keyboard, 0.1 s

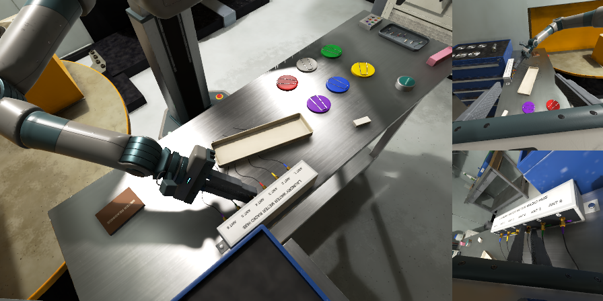R -2 566 236, 84 52 -15, -53 75 -41, 15. L 299 307 614, -72 38 -58, -64 -5 77, 128. Camera 600, -8 84 54, 100 10 0

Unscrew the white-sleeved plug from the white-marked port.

R> x15
